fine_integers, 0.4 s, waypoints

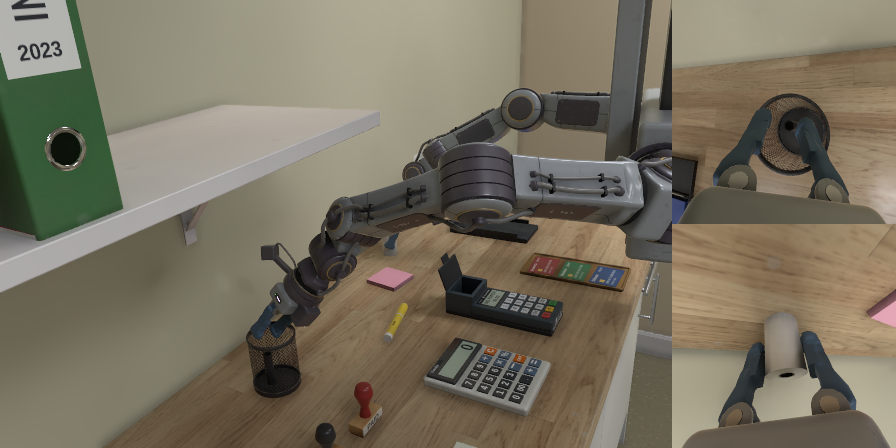R 598 -170 38, 38 18 -91, -43 90 0, 34. L 586 378 108, 64 19 -74, -24 -87 -43, 26. Base. Camera 76 1038 603, 45 -81 -36, -89 -46 -8
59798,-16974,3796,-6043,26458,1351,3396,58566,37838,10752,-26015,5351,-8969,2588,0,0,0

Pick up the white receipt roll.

59423,-17078,8205,-6031,26445,1350,2822,56639,37211,14709,-26014,5351,-8970,2588,-9,-6,0
